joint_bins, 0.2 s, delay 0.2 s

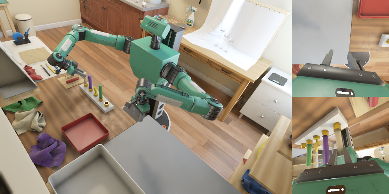R joints 104 42 -104 85 -33 106 -109, 519 -209 935, -70 32 -64, -41 -91 0, 20. L joints 115 63 -95 112 107 -101 40, 503 332 972, 1 0 -100, -17 -99 0, 48. Torso joints 463. Base. Camera 1012 760 1727, -58 -46 -67, -71 69 14

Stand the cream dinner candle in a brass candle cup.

127 128 128 128 127 127 128 29 128 128 128 128 128 128 128 111 128 128 128 128
